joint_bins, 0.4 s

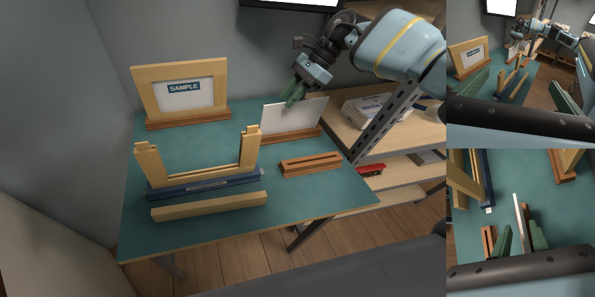R joints 119 42 -95 54 -55 84 -80, 632 -308 168, -2 52 -86, 100 0 -3, 32. L joints 8 71 54 127 -38 66 -37, 347 302 393, 33 -91 -25, -94 -34 -1, 110. Torso joints 411. Base. Head -12 49. Camera 187 -16 513, 64 -13 -76, -21 -98 0

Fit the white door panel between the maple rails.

118 127 128 131 126 118 126 75 128 128 128 128 128 128 128 255 128 128 128 128 128 128
